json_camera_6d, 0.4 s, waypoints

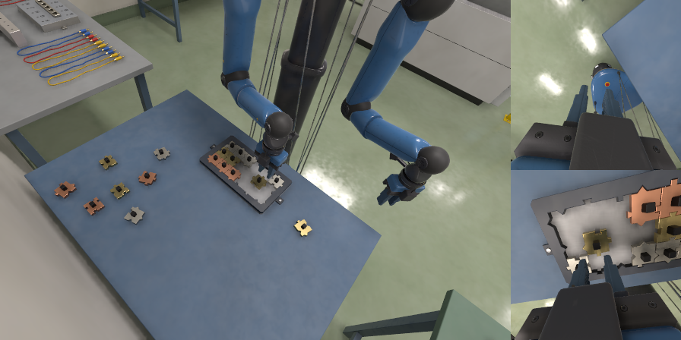R 38 3 892, -12 57 82, -74 -60 31, 28. L 436 101 860, -12 57 81, -99 -4 -12, 28. Base. Camera 791, 12 -57 -81
{"right": {"position": [0.038, 0.003, 0.892], "rotation": [-0.662, 0.566, -0.491, -0.739, -0.599, 0.306], "gripper": 0.028}, "left": {"position": [0.436, 0.101, 0.860], "rotation": [0.036, 0.823, -0.567, -0.992, -0.041, -0.123], "gripper": 0.028}, "base": [0.000, 0.000, 0.000]}

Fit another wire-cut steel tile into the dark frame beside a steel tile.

{"right": {"position": [-0.109, -0.035, 0.895], "rotation": [-0.712, 0.523, -0.469, -0.691, -0.639, 0.337], "gripper": 0.028}, "left": {"position": [0.435, 0.100, 0.859], "rotation": [0.036, 0.823, -0.567, -0.992, -0.041, -0.122], "gripper": 0.028}, "base": [0.000, 0.000, 0.000]}
